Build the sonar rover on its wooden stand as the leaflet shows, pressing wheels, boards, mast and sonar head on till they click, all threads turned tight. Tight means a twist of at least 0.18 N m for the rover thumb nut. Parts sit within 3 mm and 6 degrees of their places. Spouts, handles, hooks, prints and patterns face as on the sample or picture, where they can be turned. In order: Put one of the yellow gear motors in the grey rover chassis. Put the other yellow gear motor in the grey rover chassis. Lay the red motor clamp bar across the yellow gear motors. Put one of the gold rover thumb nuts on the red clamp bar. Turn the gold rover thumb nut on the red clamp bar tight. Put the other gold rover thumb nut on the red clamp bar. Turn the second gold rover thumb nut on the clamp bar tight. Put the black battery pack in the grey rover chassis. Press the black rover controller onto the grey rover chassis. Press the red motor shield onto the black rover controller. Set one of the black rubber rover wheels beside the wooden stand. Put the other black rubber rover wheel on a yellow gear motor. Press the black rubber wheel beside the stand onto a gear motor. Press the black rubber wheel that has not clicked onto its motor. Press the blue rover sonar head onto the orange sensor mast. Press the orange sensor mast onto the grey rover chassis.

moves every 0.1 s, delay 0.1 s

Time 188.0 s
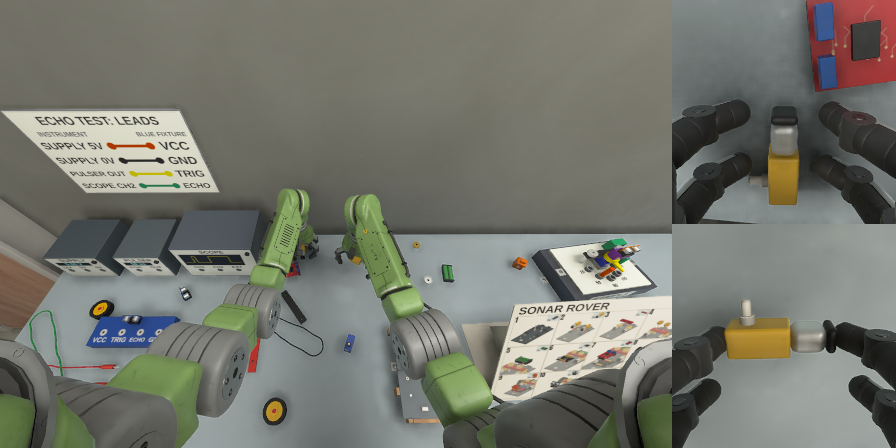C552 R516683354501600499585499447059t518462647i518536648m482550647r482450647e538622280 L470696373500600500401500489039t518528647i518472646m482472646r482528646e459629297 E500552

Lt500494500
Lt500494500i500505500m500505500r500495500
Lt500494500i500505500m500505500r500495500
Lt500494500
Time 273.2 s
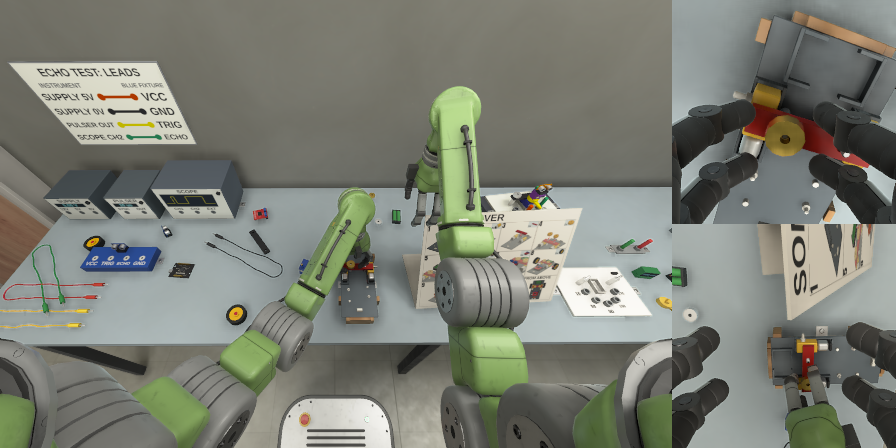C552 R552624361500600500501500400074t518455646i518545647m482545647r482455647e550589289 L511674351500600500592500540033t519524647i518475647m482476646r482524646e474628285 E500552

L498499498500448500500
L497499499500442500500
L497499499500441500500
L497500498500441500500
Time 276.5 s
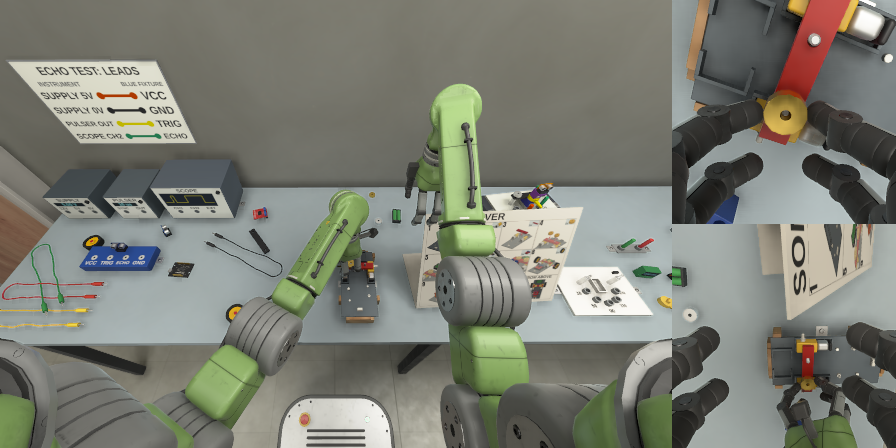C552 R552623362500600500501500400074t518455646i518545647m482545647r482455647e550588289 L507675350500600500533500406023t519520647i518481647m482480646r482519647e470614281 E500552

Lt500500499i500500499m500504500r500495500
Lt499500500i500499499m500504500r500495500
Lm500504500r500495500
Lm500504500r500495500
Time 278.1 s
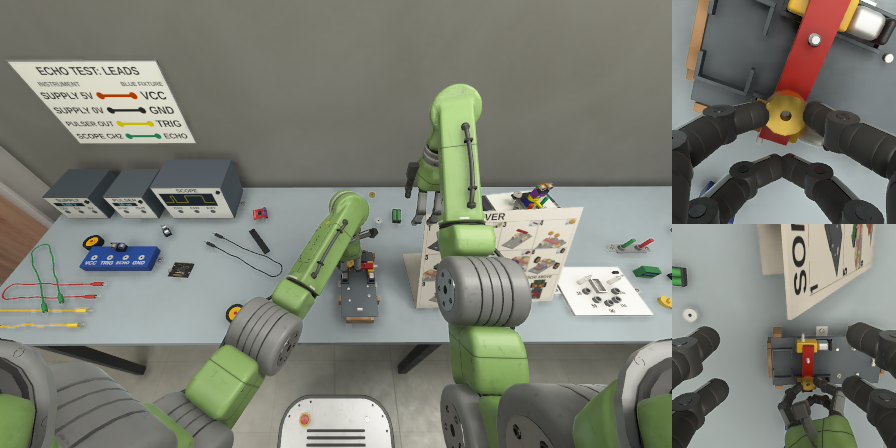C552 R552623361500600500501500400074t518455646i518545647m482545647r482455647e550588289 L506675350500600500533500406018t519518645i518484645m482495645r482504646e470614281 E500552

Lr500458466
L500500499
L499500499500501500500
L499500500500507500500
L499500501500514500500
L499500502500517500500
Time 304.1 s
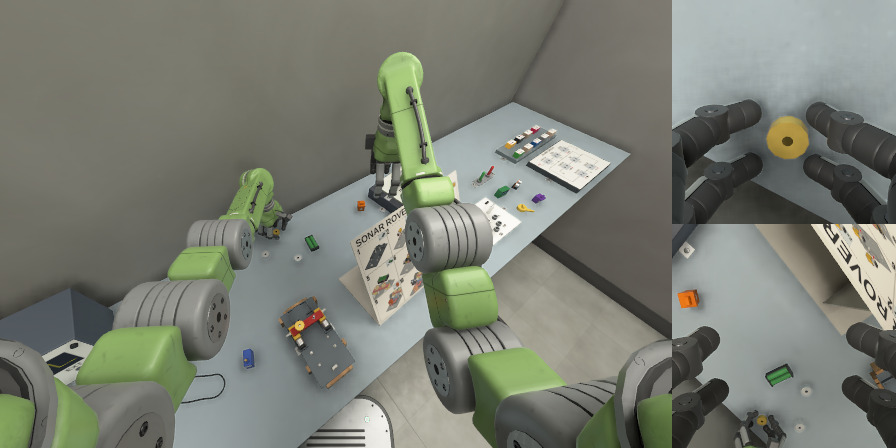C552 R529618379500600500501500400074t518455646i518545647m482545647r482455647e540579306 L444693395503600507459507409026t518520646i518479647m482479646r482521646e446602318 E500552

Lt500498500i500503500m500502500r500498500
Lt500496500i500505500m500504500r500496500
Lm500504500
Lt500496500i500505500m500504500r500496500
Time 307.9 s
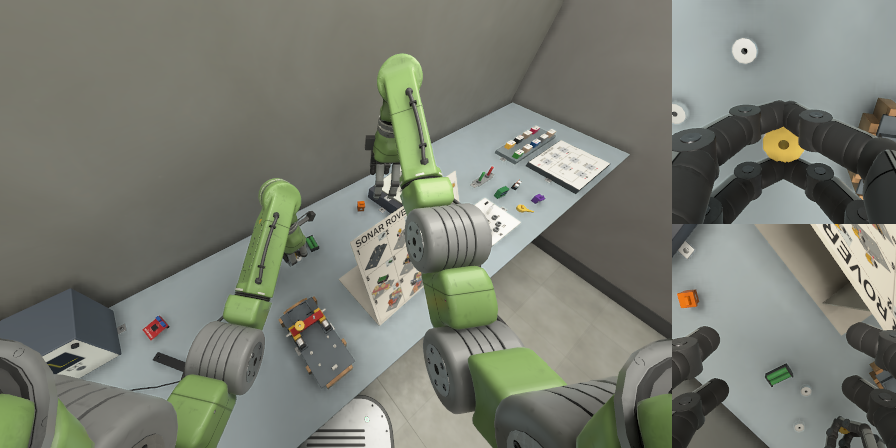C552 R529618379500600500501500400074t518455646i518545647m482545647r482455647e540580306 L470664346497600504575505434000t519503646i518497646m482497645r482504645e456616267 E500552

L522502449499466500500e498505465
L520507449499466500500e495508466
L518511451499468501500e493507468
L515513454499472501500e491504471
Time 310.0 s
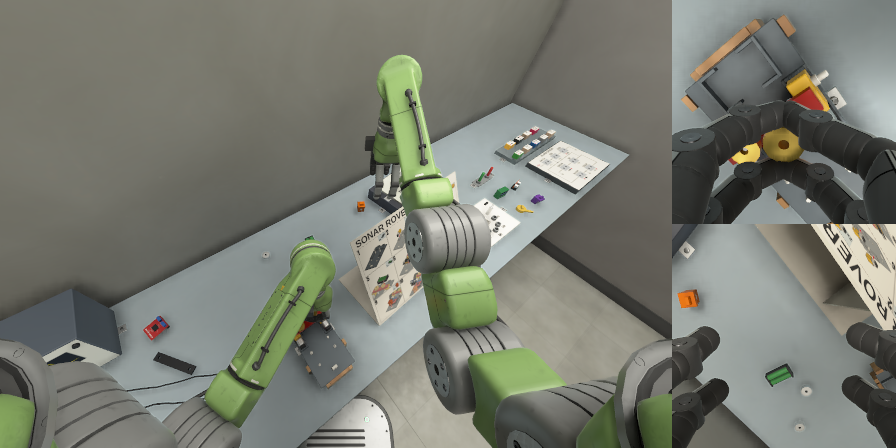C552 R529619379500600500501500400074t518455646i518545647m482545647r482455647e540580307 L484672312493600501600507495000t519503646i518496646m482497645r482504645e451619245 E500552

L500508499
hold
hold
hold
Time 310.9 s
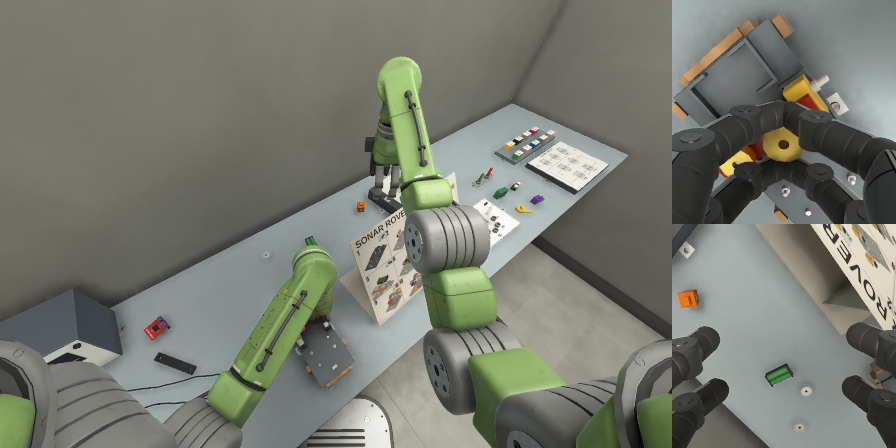C552 R529620379500600500501500400074t518455646i518545647m482545647r482455647e540581307 L485677312493600501600507495000t519503646i518496646m482497645r482504645e451620245 E500552

L500503499
L500503499
hold
hold
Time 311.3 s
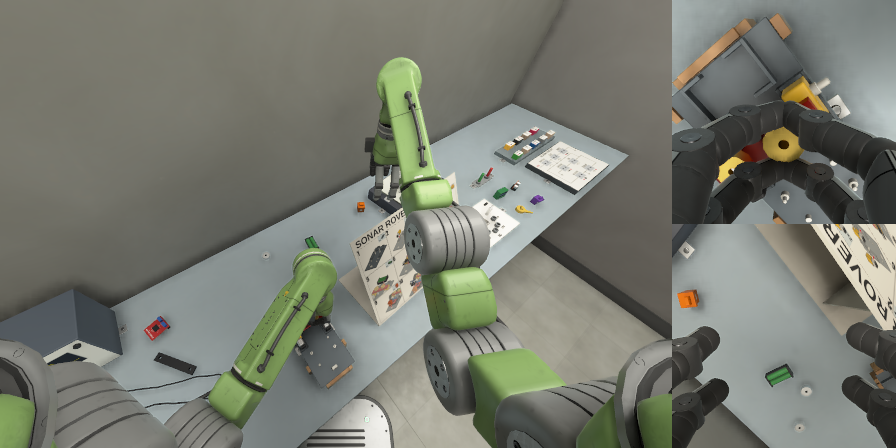C552 R529620379500600500501500400074t518455646i518545647m482545647r482455647e540581307 L485679312493600501600507495000t519503646i518496646m482497645r482504645e451621245 E500552

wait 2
L500500499t500491496
Lt500496497i500509495m500506496r500493496
Lt500504500i500498499m500496500r500503500
Lt500510500i500490500m500489501r500510501
Lt500511501i500488501m500488502r500511502
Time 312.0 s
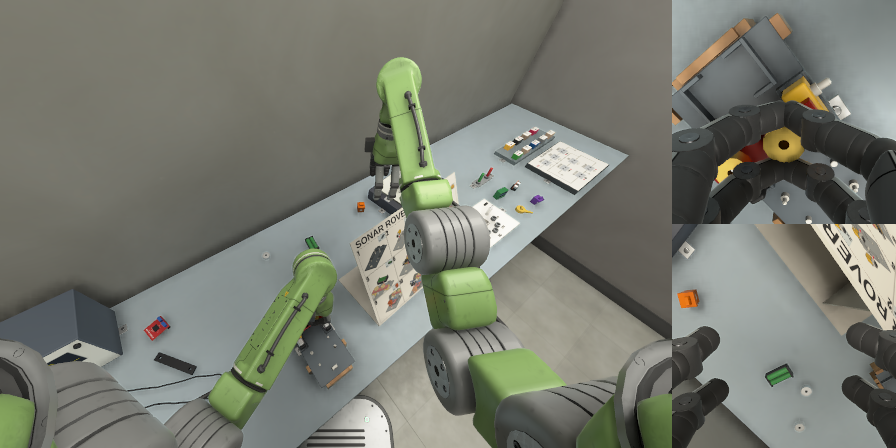C552 R529620379500600500501500400074t518455646i518545647m482545647r482455647e540581307 L485679312493600501600507495000t519507646i518494646m482494645r482506645e451621245 E500552

Lt500508501i500488501m500489502r500511502
Lt500503501i500495501m500496501r500505501
Li500499500r500501500
L500499499i500501500
L499498499500500496500
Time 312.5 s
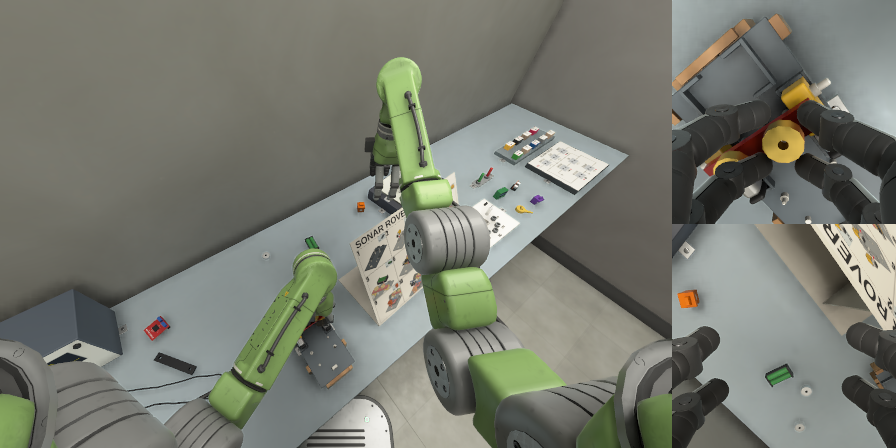C552 R529620379500600500501500400074t518455646i518545647m482545647r482455647e540581307 L485679312493600501600507495015t519515647i518484647m482485646r482515647e451621245 E500552

L499496499500500493500i500501500
hold
L500498499500501498500
hold
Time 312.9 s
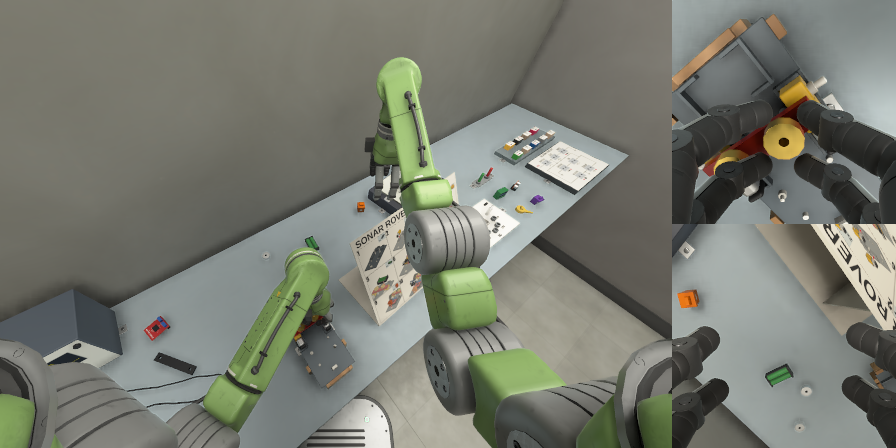C552 R530620379500600500501500400074t518455646i518545647m482545647r482455647e540581307 L485678312499600501600501495014t519515647i518485647m482485647r482515646e450621243 E500552

hold
L500500500t500497500i500503500m500503500r500498500
Lt500494500i500505500m500505500r500495500
Li500505500m500505500
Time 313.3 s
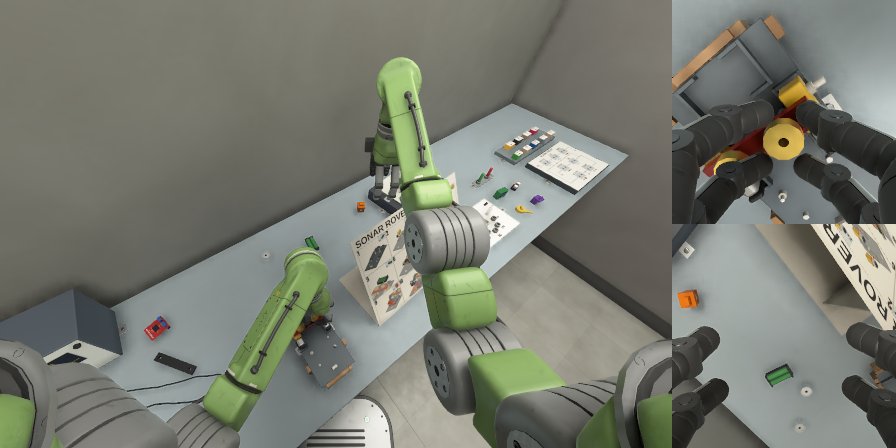C552 R529620379500600500501500400074t518455646i518545647m482545647r482455647e540581307 L485678312500600500600500494009t519512647i518488647m482487647r482513646e450621243 E500552

Lt500494500i500505500m500505500r500495500
Lt500494500i500505500m500505500r500495500
Li500505500m500505500r500495500
Lt500499500i500502500m500502500r500497500
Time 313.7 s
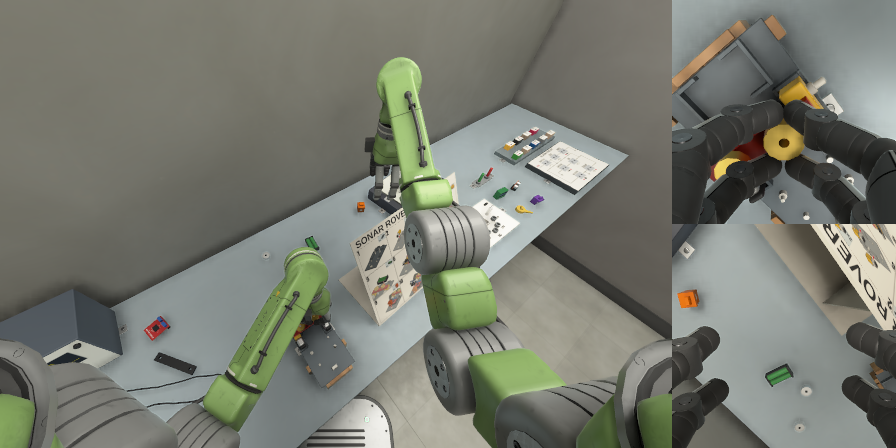C552 R529620379500600500501500400074t518455646i518545647m482545647r482455647e540581307 L485678312500600500600500494000t519506647i518492647m482492647r482508647e450621243 E500552

Lt500494497i500508496m500507497r500493497
L499499500500502500500i500508496r500494497
L499500500500513500500i500507497
L500500499500528500500t500492496i500512495m500511495r500490495
L500500499500542500500t500491496m500511495r500489495
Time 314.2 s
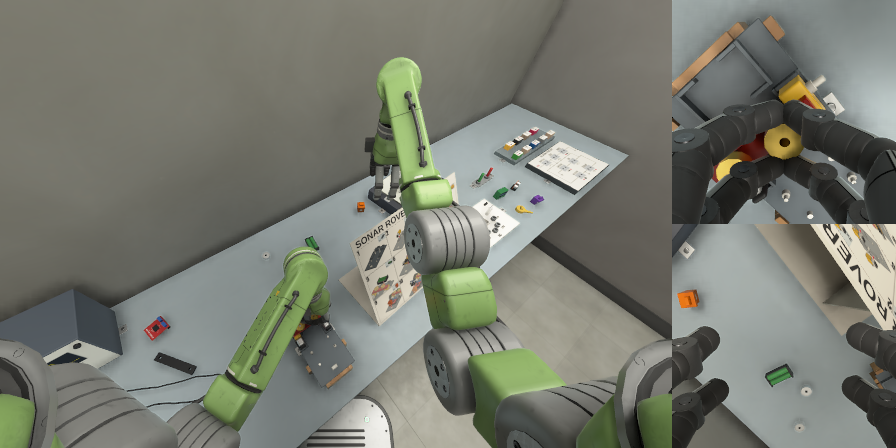C552 R529620379500600500501500400074t518455646i518545647m482545647r482455647e540581307 L484678313500600500598500482000t519505647i518493647m482494646r482507646e450621243 E500552

L500499499500552500500t500490495i500515493m500513494r500487494
L500499499500557500500t500489495i500517492m500514493r500485493
L500499499500559500500t500487494i500518491m500516492r500483492
L500500499500559500500i500520490m500518491r500481491
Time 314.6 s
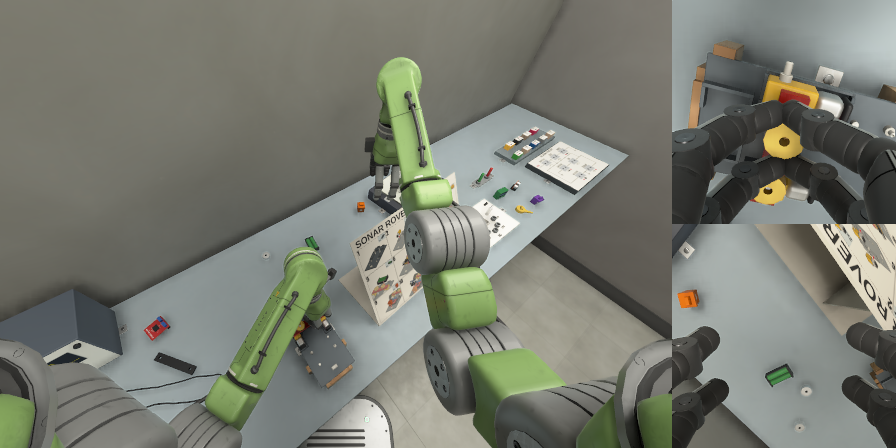C552 R529620379500600500501500400074t518455646i518545647m482545647r482455647e540581307 L484678312500600500561500421000t519504646i518493647m482495646r482506646e450624243 E500552

L500500499500558500500t499486493i500521489m500519490r500481490
L500499499500558500500
L500499499500558500500r500481490
L500500499500559500500t500486493
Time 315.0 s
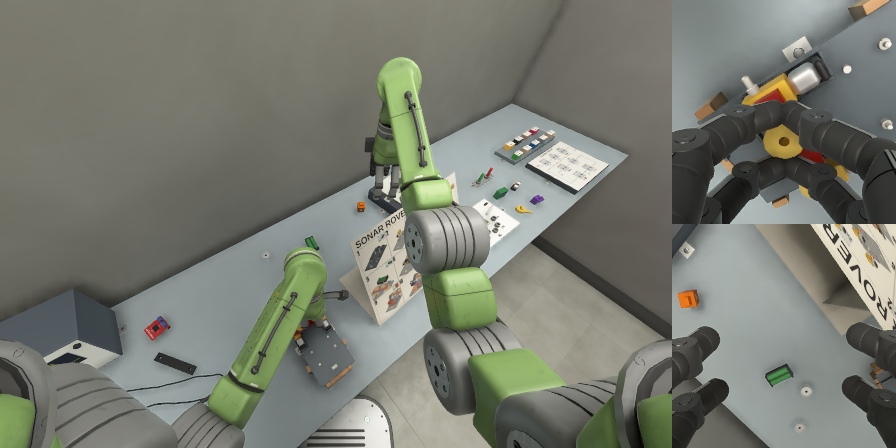C552 R529620379500600500501500400074t518455646i518545647m482545647r482455647e540581307 L484678313500600500493500400000t519504646i518493647m482495646r482506646e450626244 E500552

L500500499500559500500
L500499499500558500500
L500499499500558500500
L500500499500558500500
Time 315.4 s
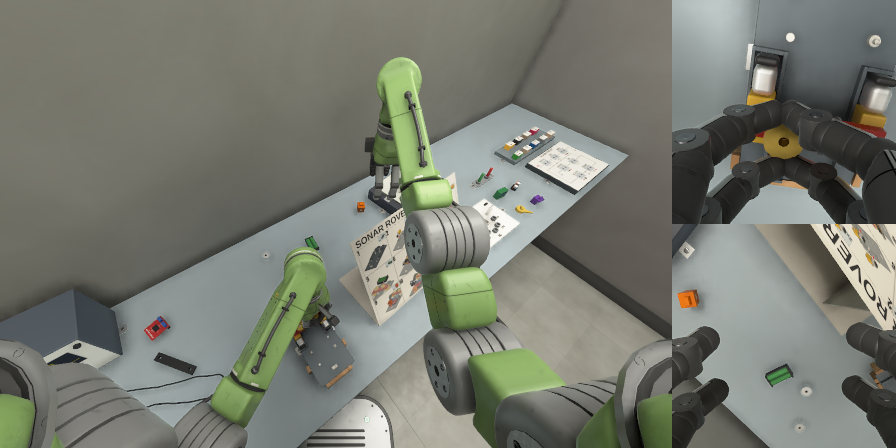C552 R529620379500600500501500400074t518455646i518545647m482545647r482455647e540581307 L484678312500600500416500446000t519504646i518493647m482495646r482506646e451630244 E500552

L500499499500558500500
L500499499500558501500
L500499499500558500500
L500499499500558500500
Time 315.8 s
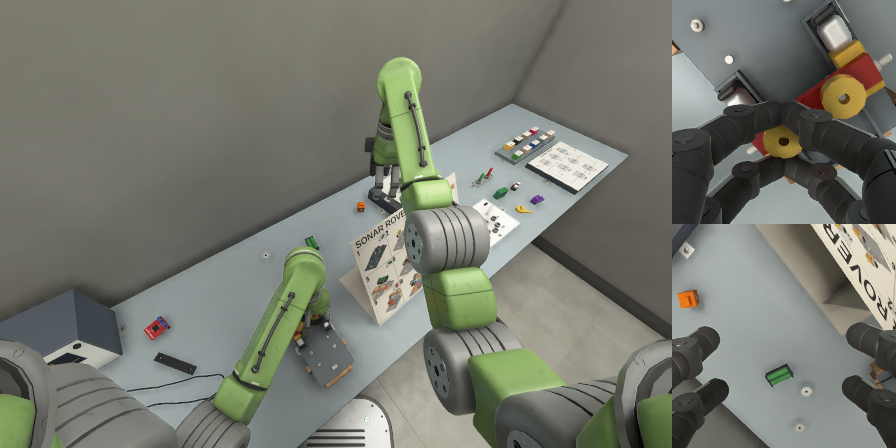C552 R529620379500600500501500400074t518455646i518545647m482545647r482455647e540581307 L484678312500600500403500525000t519504646i518493647m482495646r482506646e451633245 E500552

L500500499500558500500
L500499499501559500500
L500499499501558500500
L500499500500558500500
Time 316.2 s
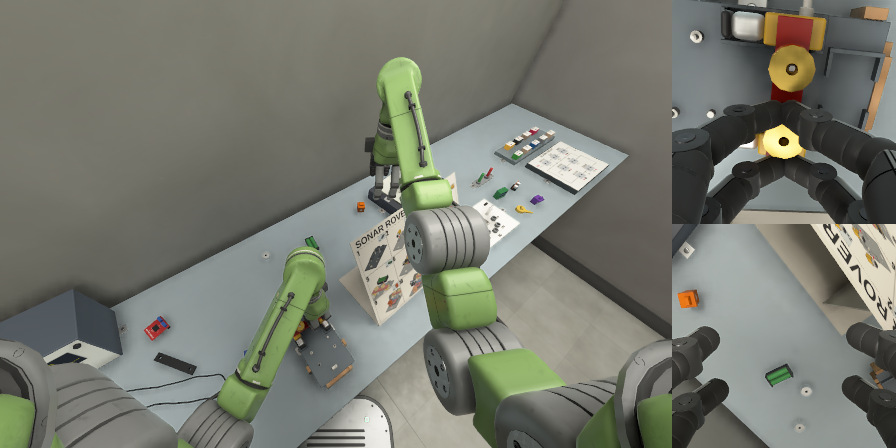C552 R529620379500600500501500400074t518455646i518545647m482545647r482455647e540581307 L484678312500600500453500589000t519504646i518493647m482495646r482506646e451636245 E500552

L500499499500558500500
L500499499500558500500
L500500499500559500500e501502502
L500500499500558500500
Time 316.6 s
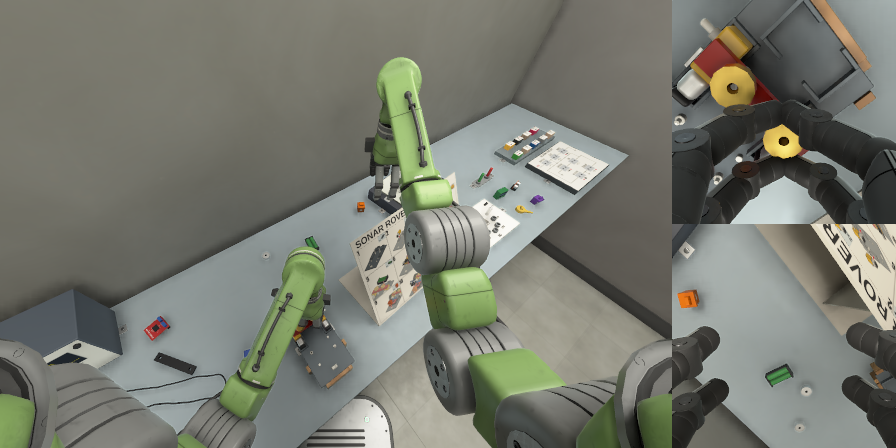C552 R529620379500600500501500400074t518455646i518545647m482545647r482455647e540581307 L484678312500600500523500597000t519504646i518493647m482495646r482506646e452638246 E500552

L500499499501558500500
L500499499501558500500
L500499499500557500500
L500499500500549500500
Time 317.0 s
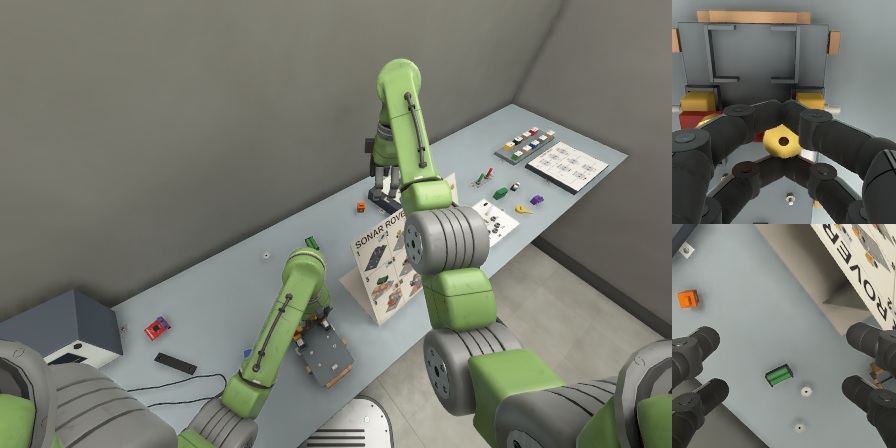C552 R529620379500600500501500400074t518455646i518545647m482545647r482455647e540581307 L484678312500600500592500540000t519504646i518493647m482495646r482506646e452641247 E500552

L500500499500538500500
L500500499500522500500
Lt500488494i500518491m500516492r500483492
L500499499500501500500t500490496i500515493m500513494r500486494
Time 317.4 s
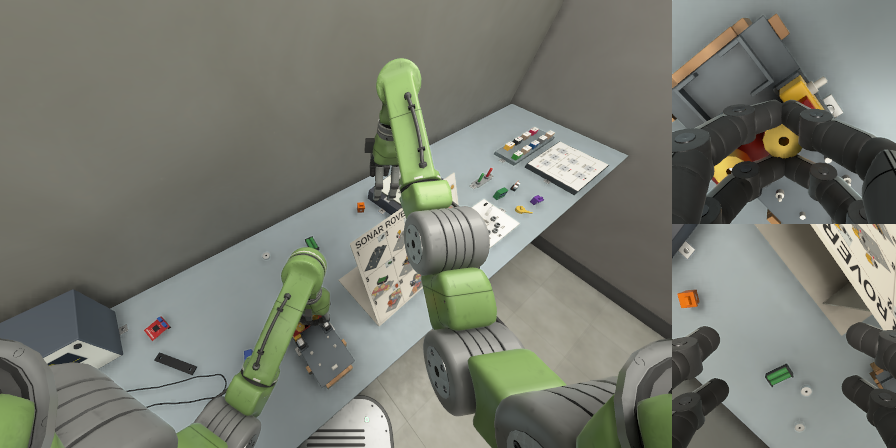C552 R529620379500600500501500400074t518455646i518545647m482545647r482455647e540581307 L484678312500600500600500495000t519504646i518493647m482495646r482506646e452643248 E500552

hold
Lt500490495m500513494r500486493
Lt500495497i500510495m500508496r500491496
Lt499504499i500500498m500498499r500501499
Lt499510500i500493500m500491500r500507500
Li500493500r500508500
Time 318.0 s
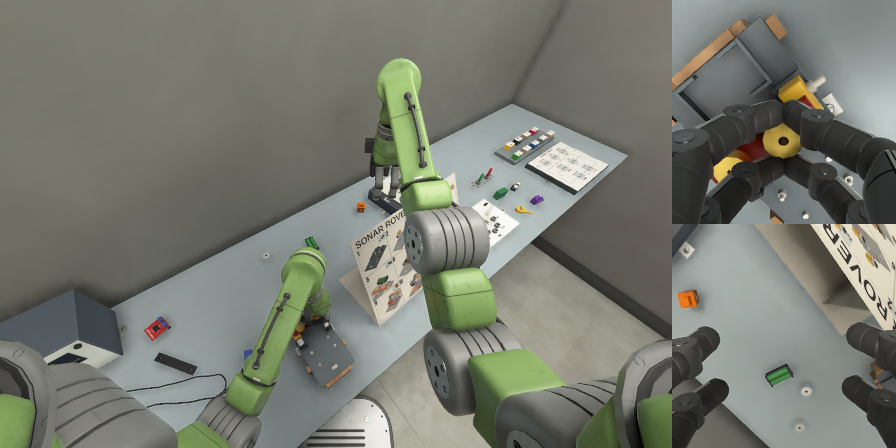C552 R529620379500600500501500400074t518455646i518545647m482545647r482455647e540581306 L484678312500600500600500495000t519507646i518492646m482493646r482507646e452643248 E500552

Lt500507501m500493501
Lt500502500
hold
L500500499500498500500
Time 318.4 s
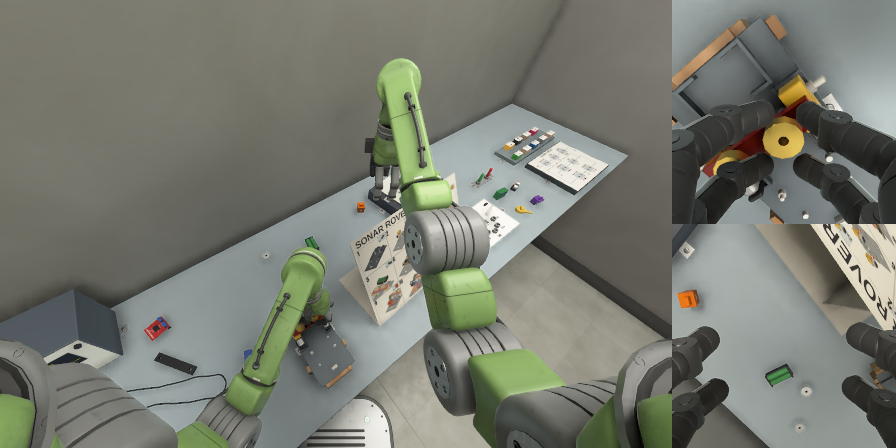C552 R529620379500600500501500400074t518455646i518545647m482545647r482455647e540581306 L484678312500600500600500495012t518514647i518486647m482486647r482514646e452643248 E500552

L500500499500487500500
L500499499500472500500
L500499499500458500500
L500499499500448500500
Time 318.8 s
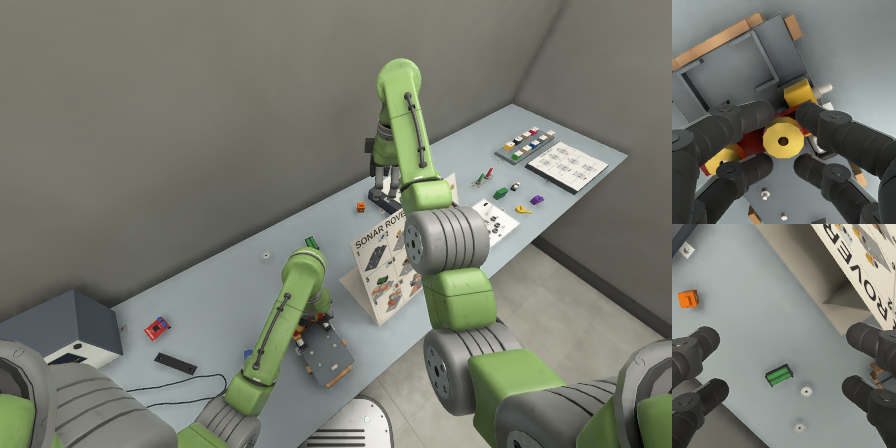C552 R529620379500600500501500400074t518455646i518545647m482545647r482455647e540581306 L485678312500600500596500529012t518514647i518486647m482486647r482515647e452642247 E500552

L500500499500443500500
L500500499500442500500
L500500499500442500500
L500499499500442500500
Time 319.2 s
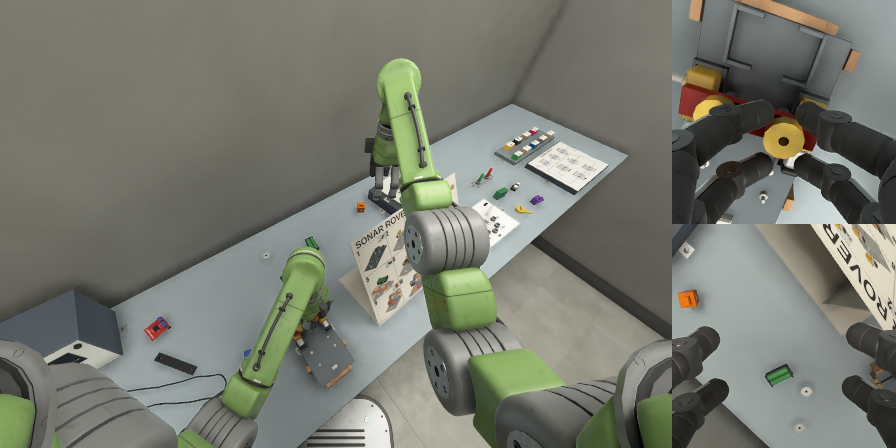C552 R529620379500600500501500400074t518455646i518545647m482545647r482455647e540581307 L484678312500600500544500590012t518514647i518486647m482486647r482515647e452638246 E500552

L500499499500441500500
L500499499500442500500
L500500499500442500500
L500500499500442500500
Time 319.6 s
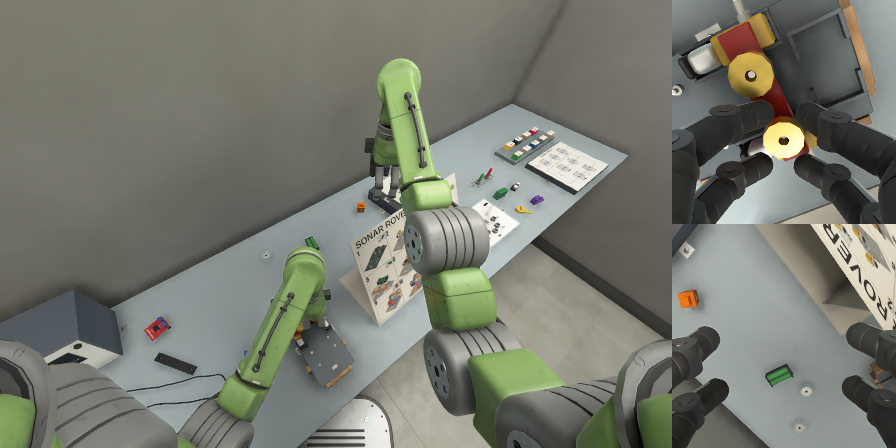C552 R529620379500600500501500400074t518455646i518545647m482545647r482455647e540581307 L484678313500600500463500593012t518514647i518486647m482486647r482515647e451634245 E500552

L500500499500442500500
L500499499500442500500
L500499499500442500500
L500499499500442500500
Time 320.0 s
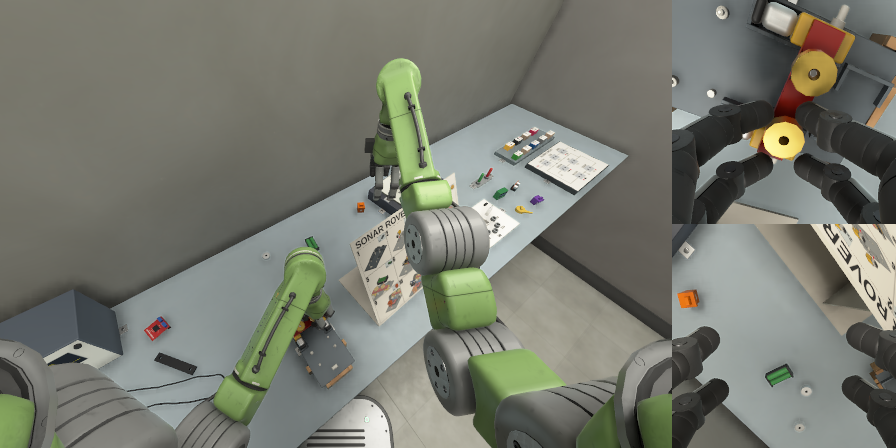C552 R529620379500600500501500400074t518455646i518545647m482545647r482455647e540581307 L484678313500600500407500537012t518514647i518486647m482486647r482515647e451630244 E500552

L500500499500441500500
L500500499500441500500
L500500499500442500500
L500499499500442500500
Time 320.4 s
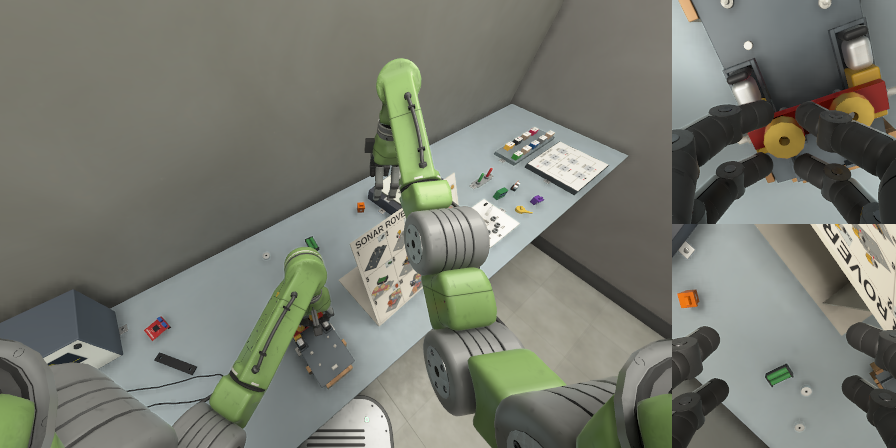C552 R529620379500600500501500400074t518455646i518545647m482545647r482455647e540581307 L484678313500600500410500456012t518514647i518486647m482486647r482515647e451626244 E500552

L500499499500442500500
L500499499500442500500e500495500
L500500499500442500500
L500499499500442500500
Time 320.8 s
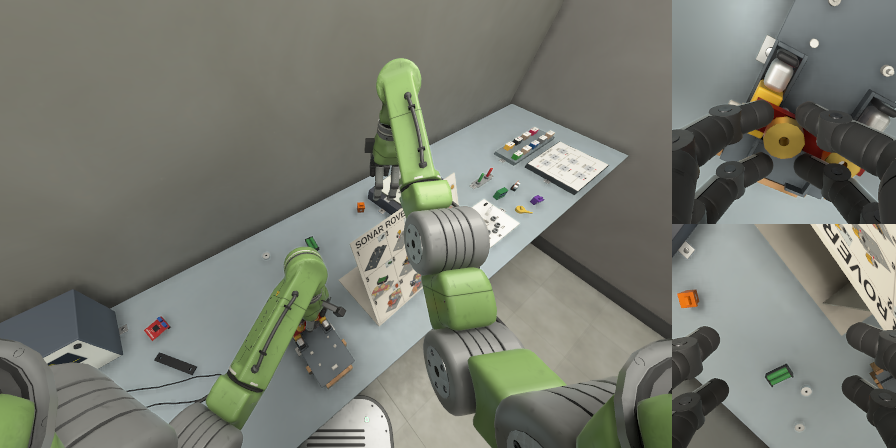C552 R529620379500600500501500400074t518455646i518545647m482545647r482455647e540581307 L485678313500600500471500404012t518514647i518486647m482486647r482515647e450623244 E500552

L500499499500441500500
L500500499500442500500e500496500
L500500499500442500500e500500500
L500499499500442500500e500501500
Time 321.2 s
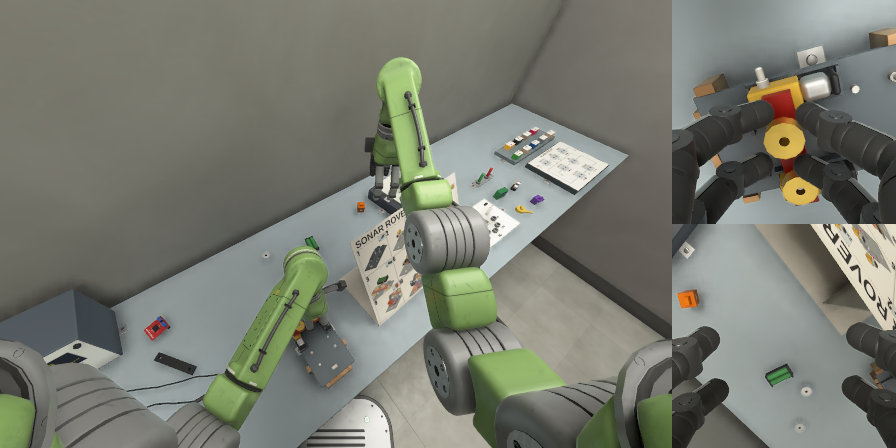C552 R529620379500600500501500400074t518455646i518545647m482545647r482455647e540581307 L484678313500600500551499414012t518514647i518486647m482486647r482515647e450620243 E500552

L500499499500442500500e500500500
L500500499500443501500e500501500
L500500499500450501500
L500499499500462500500
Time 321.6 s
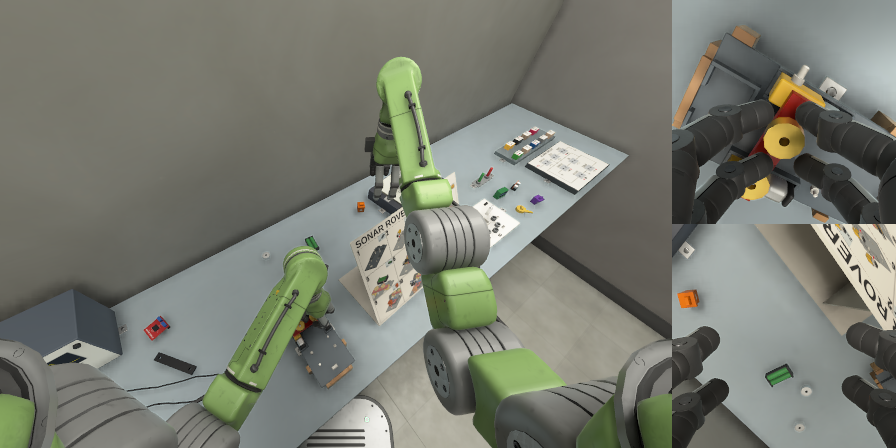C552 R529620379500600500501500400074t518455646i518545647m482545647r482455647e540581307 L484678313500600500597500475012t518514647i518486647m482486647r482515647e450620243 E500552

L500499499501478500500
hold
L500499499500499500500
hold
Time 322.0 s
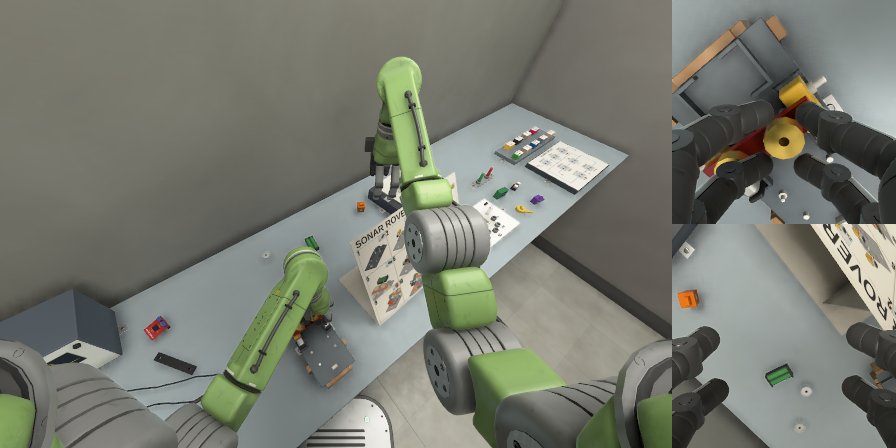C552 R529619379500600500501500400074t518455646i518545647m482545647r482455647e540581307 L484678313500600500600500494012t518514647i518486647m482486647r482515647e450619243 E500552

hold
Lt500497500i500503500m500503500r500497500
Lt500495500i500505500m500505500r500495500
Lt500495500m500505500
Lt500495500i500505500m500505500r500495500
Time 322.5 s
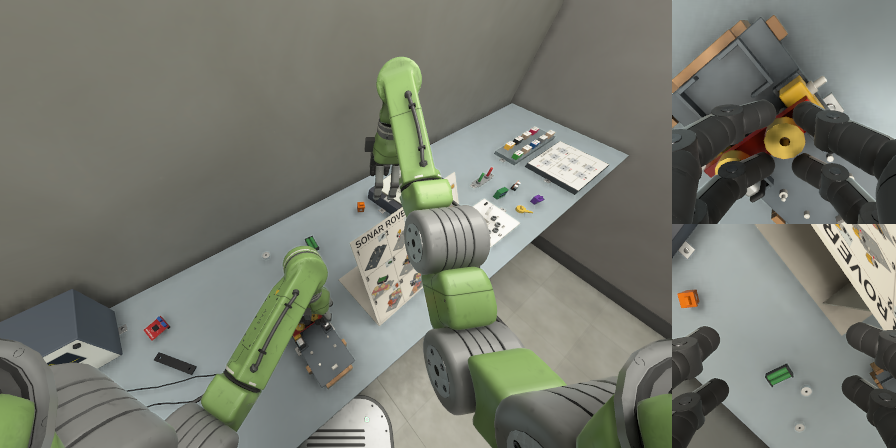C552 R529620379500600500501500400074t518455646i518545647m482545647r482455647e540581307 L484678313500600500600500494006t518510647i518489647m482489647r482512647e450619243 E500552

Lt500495500i500505500m500505500r500495500
Li500505500m500506500r500495500
Lt500497498i500504498m500504498r500496498
L500500499t500494496i500509495m500509495r500491495
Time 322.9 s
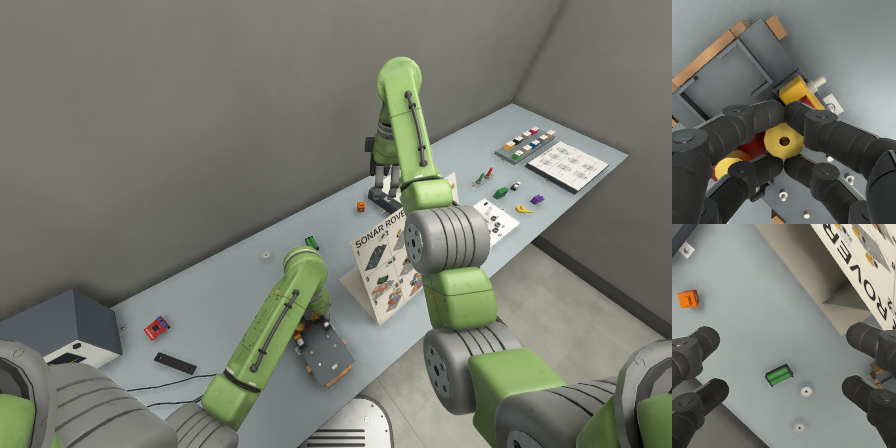C552 R529620379500600500501500400074t518455646i518545647m482545647r482455647e540581307 L484678313500600500600500494000t518506647i518493647m482493647r482508647e450619243 E500552

Lt500491495i500514493m500513493r500486493
Lr500487494
hold
hold
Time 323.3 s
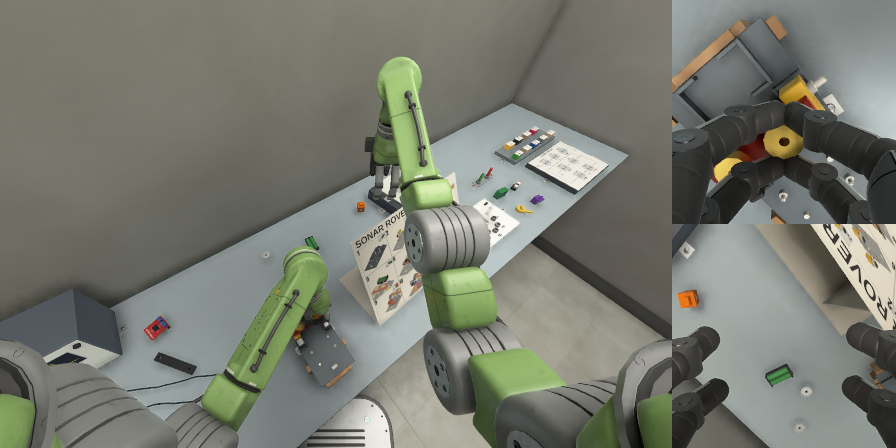C552 R529620379500600500501500400074t518455646i518545647m482545647r482455647e540581307 L484678313500600500600500494000t518506646i518494646m482495646r482506646e450619243 E500552

L500499499500502500500
L500499499500514500500
L500500499501528500500
L500500499501542500500
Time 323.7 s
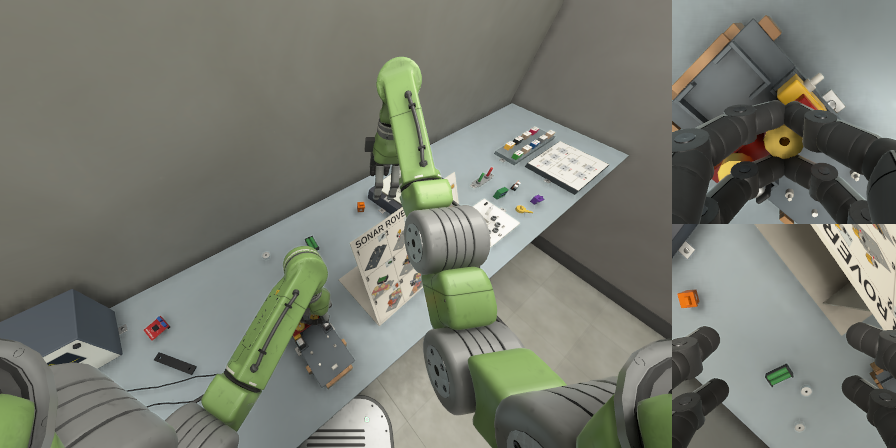C552 R529620379500600500501500400074t518455646i518545647m482545647r482455647e540581307 L484678313500600500597500475000t518506646i518494646m482495646r482506646e450619243 E500552

L500500499500552500500t500491496m500513494r500487494
L500500499500558500500t500489495i500515492m500515492r500485492
L500500499500559500500t500488494i500517491m500516491r500483491
L500500499500558500500i500518491m500517491r500482491
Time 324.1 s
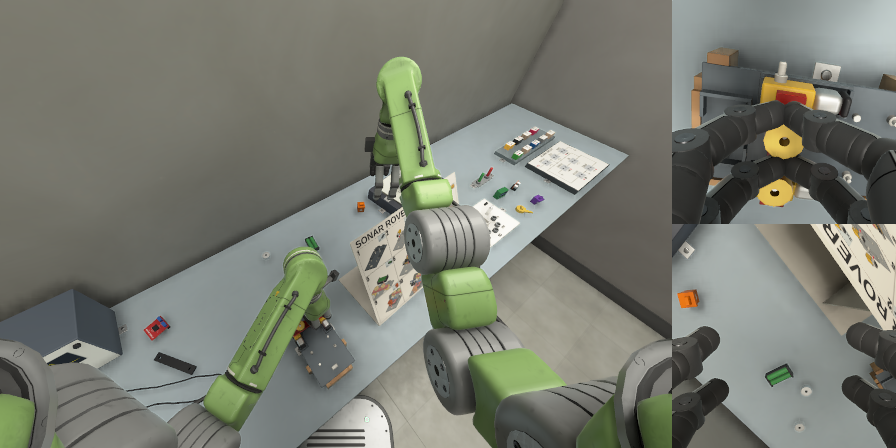C552 R529620379500600500501500400074t518455646i518545647m482545647r482455647e540581307 L484678312500600500552500415000t518505646i518494646m482495645r482506646e450622243 E500552

L500499499500558500500t500488494i500518490
L500499499500558500500
L500499499500558500500
L500500499500559500500
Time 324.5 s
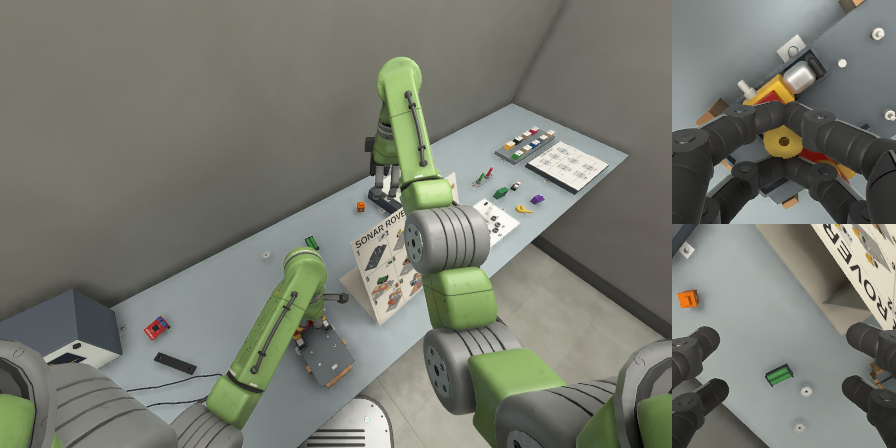C552 R529620379500600500501500400074t518455646i518545647m482545647r482455647e540581307 L484678312500600500473500404000t518505646i518494646m482495645r482506646e450625243 E500552

L500500499500558500500
L500499499500558500500
L500499500500558500500
L500500499501558500500
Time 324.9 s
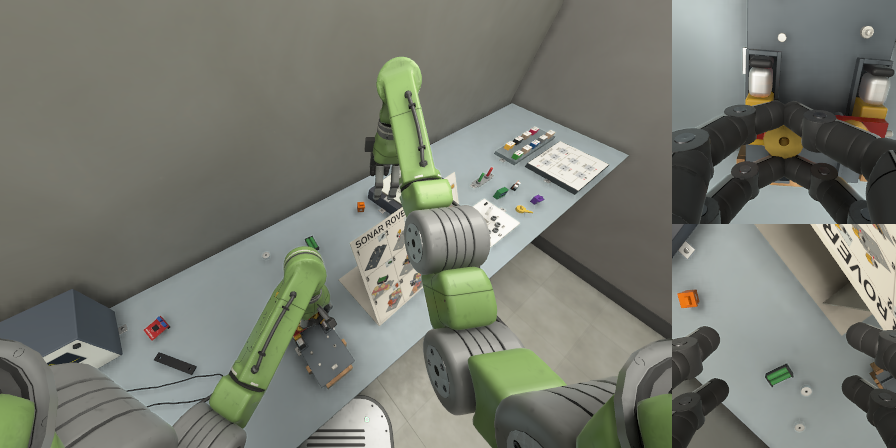C552 R529620379500600500501500400074t518455646i518545647m482545647r482455647e540581307 L484678312500600500411500455000t518505646i518494646m482495645r482506646e451628244 E500552

L500499499501558500500
L500499499500559501500
L500500500500559501500
L500500499500558500500
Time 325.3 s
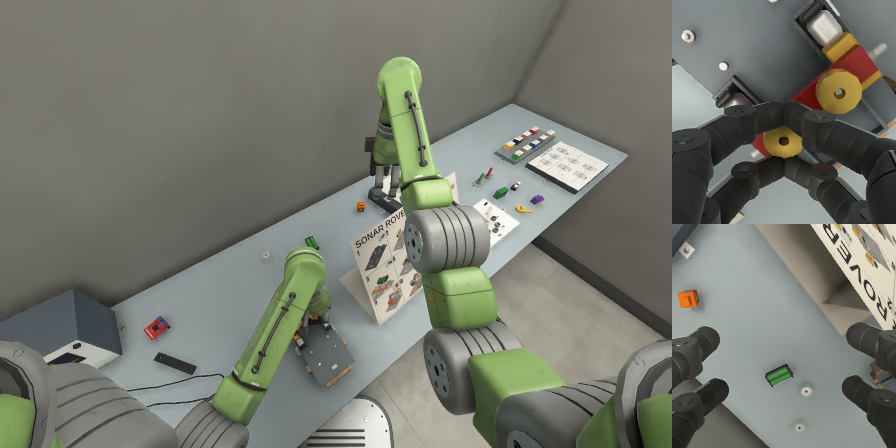C552 R529620379500600500501500400074t518455646i518545647m482545647r482455647e540581307 L484678313500600500406500535000t518505646i518494646m482495645r482506646e451631245 E500552

L500499499500558500500
L500499499500558500500
L500500499500558500500
L500500499500558500500
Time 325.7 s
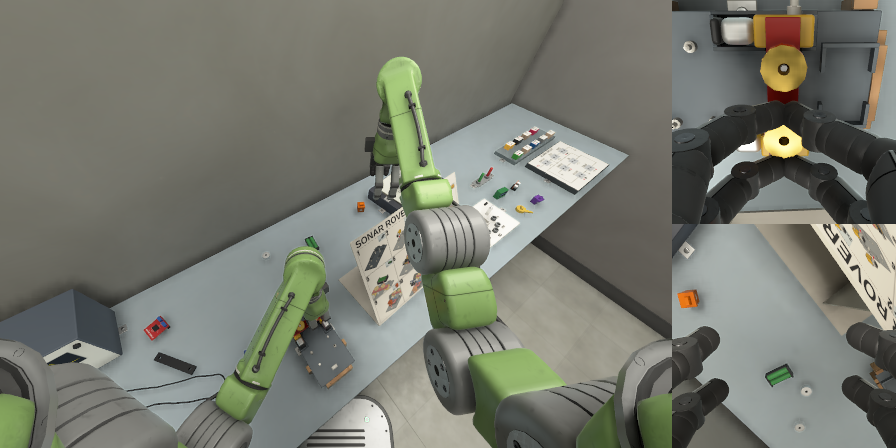C552 R529620379500600500501500400074t518455646i518545647m482545647r482455647e540581307 L484678312500600500462500593000t518505646i518494646m482495645r482506646e451634245 E500552

L500499499500559500500
L500499499500558500500
L500500499501558500500
L500500499501558500500
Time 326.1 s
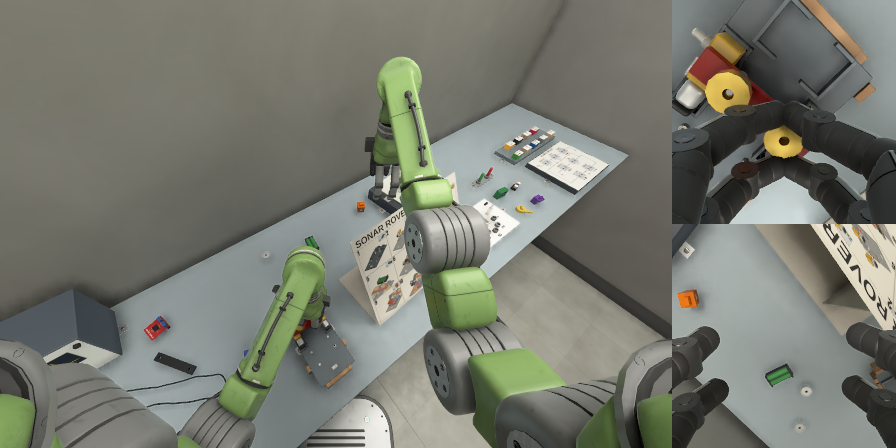C552 R529620379500600500501500400074t518455646i518545647m482545647r482455647e540581307 L484678312500600500542500591000t518505646i518494646m482495645r482506646e452637246 E500552

L500499499500559500500
L500499499500559500500
L500500500500557500500
L500500499500549500500
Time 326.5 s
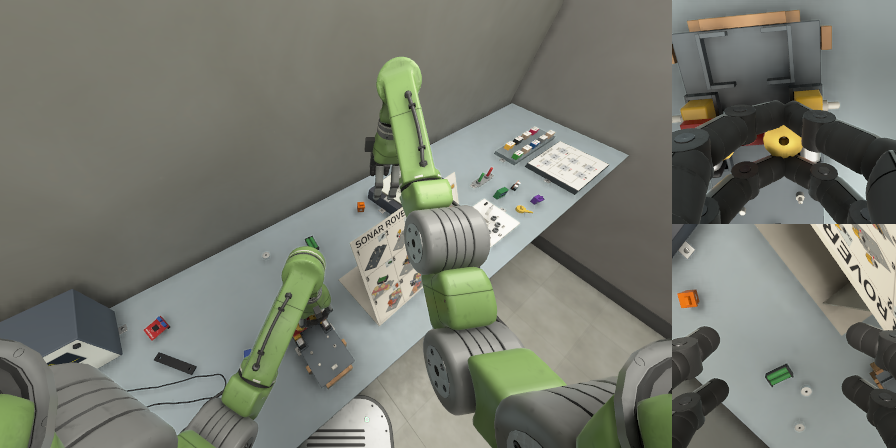C552 R529620379500600500501500400074t518455646i518545647m482545647r482455647e540581307 L484678312500600500595500530000t518505646i518494646m482495645r482506646e452640247 E500552

L500499499500538500500
L500499499500522500500
Lt500490495i500515492m500514492r500485492
Lt500492496i500512494m500511494r500488494
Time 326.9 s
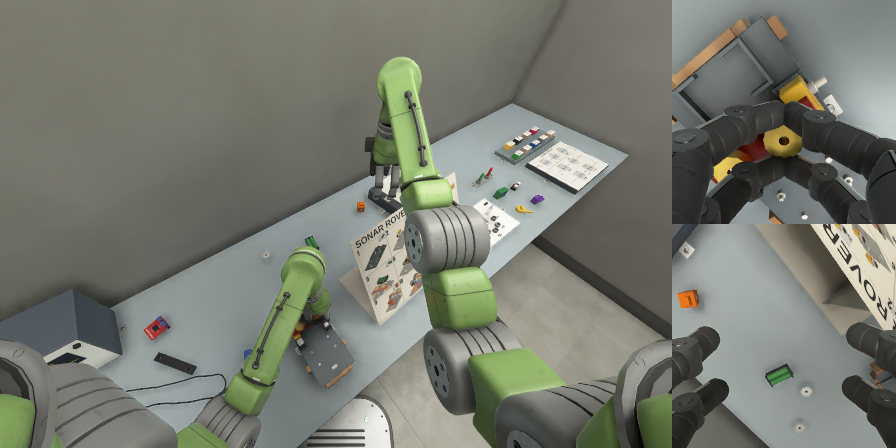C552 R529620379500600500501500400074t518455646i518545647m482545647r482455647e540581306 L484678312500600500600500495000t518505646i518494646m482495645r482506646e452642247 E500552

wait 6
Lt500493497i500511495m500510495r500490495
Lt500500499i500503498m500502498r500497498
Lt500507500i500495500m500494500r500505500
Lt500509501i500492501m500491501r500508501
hold
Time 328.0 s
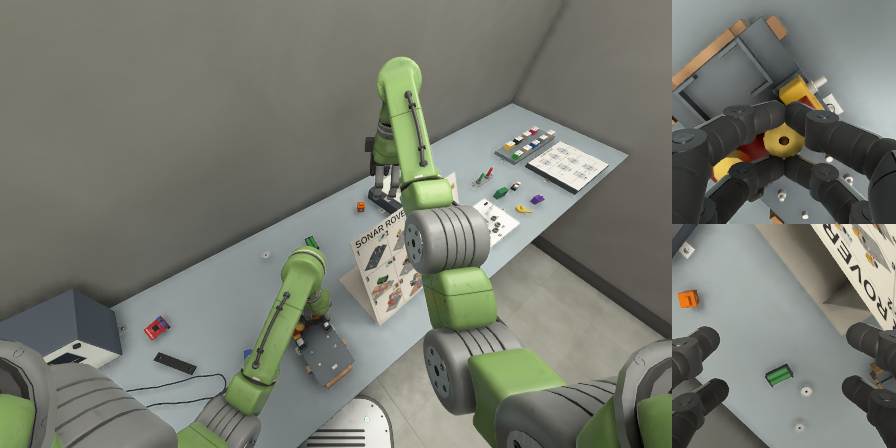C552 R529620379500600500501500400074t518455646i518545647m482545647r482455647e540581307 L484678312500600500600500495001t518509646i518492646m482492645r482508645e452642248 E500552

hold
hold
Li500499500
L499499500501493500500
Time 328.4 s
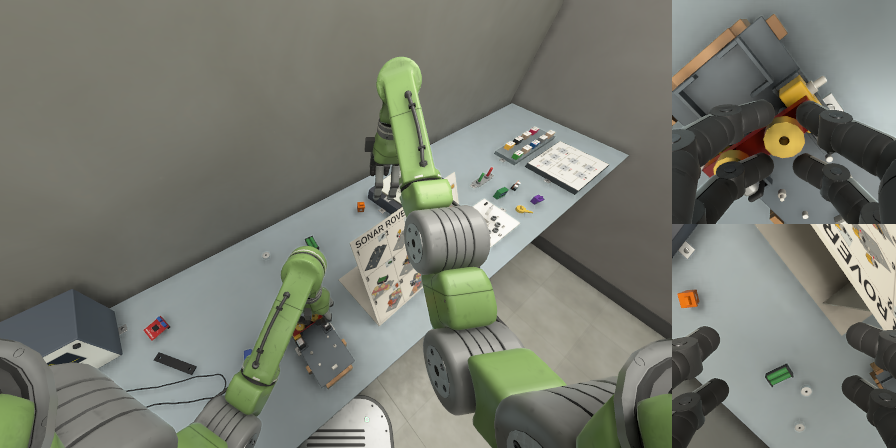C552 R529620379500600500501500400074t518455646i518545647m482545647r482455647e540581307 L484678312500600500600500495012t518514647i518486647m482486646r482514646e452642248 E500552

L499499500501480500500
L500500500500465500500
L500500499500452500500
L500500498500445500500
